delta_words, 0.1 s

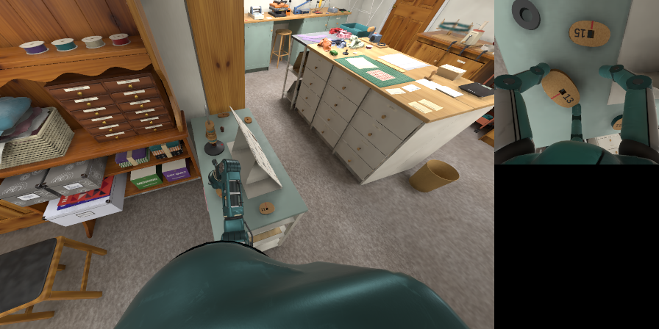R -104 727 416, 13 98 16, 98 -10 -17, 90, tips 0 -56 153, 42 24 153, -48 28 153. Base. Head -24 52. Camera 1541, 0 79 61, 100 0 0

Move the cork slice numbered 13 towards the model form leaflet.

R up 19 close 16t500507500i498498500m508495500 B500500500
